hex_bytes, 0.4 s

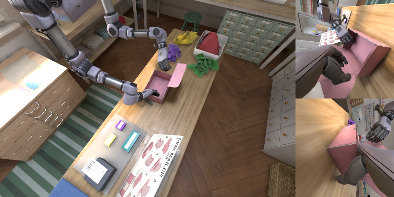R 22 849 478, 61 78 -14, 39 -13 91, 50, tips 15 14 124, 23 79 126, 5 79 125, -14 79 122, -35 80 109. L 125 732 675, 55 78 -29, 45 2 89, 30, tips 15 -24 124, 23 -70 125, 5 -69 125, -13 -70 122, -33 -70 110. Base. Camera 1669, -2 87 50, 100 2 0

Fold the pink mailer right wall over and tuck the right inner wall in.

71E8456959127FB7E37A9800800800800800800800800800800800800800800800800800800800800800AE6800800800800800800800800800800800800800800800800800800
